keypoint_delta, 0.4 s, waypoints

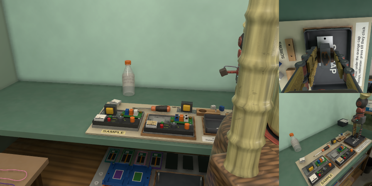R 381 427 834, 0 100 0, -18 0 -98, 39. Base. Camera 1375, 0 37 93, 100 1 0

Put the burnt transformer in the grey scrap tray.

R500508499498501490503501510 B500500500
